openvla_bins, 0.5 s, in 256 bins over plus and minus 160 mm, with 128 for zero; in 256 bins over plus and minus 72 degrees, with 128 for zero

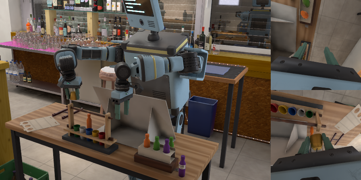R -338 38 1652, 4 82 56, -99 -4 14, 41. L -62 113 1404, -2 96 29, -52 24 -82, 60. Base. Camera 791, 1 -95 -31

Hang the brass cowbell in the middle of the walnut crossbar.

162 178 65 133 161 138 72 128 128 128 128 128 128 138 128 128 128
